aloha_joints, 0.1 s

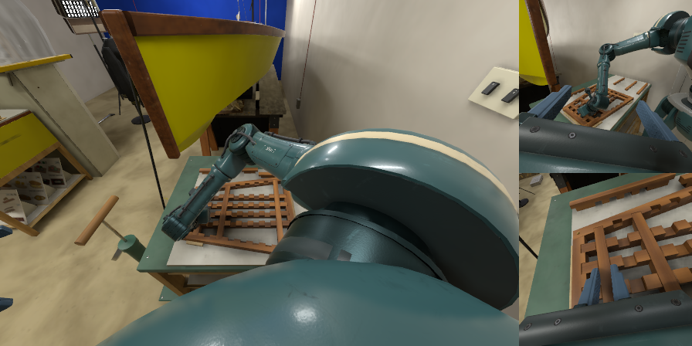R joints 73 25 -120 88 34 -88 -40, 503 -251 41, 46 -60 -65, -80 -60 -1, 19. L joints 35 28 -18 89 -58 89 -77, 446 97 336, -25 -97 -7, -94 26 -21, 110. Torso joints 460. Base. Head -53 43. Camera 79 -66 613, 44 -58 -69, -80 -60 0
[0.618, 0.484, -0.316, 1.546, -1.016, 1.560, -1.350, 1.00, 1.271, 0.444, -2.099, 1.544, 0.592, -1.541, -0.694, 0.17, 0.460, 0.000, 0.000, 0.000, -0.926, 0.758]

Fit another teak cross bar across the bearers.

[0.619, 0.484, -0.316, 1.546, -1.016, 1.560, -1.350, 1.00, 1.270, 0.443, -2.100, 1.543, 0.592, -1.540, -0.693, 0.31, 0.460, 0.000, 0.000, 0.000, -0.925, 0.758]
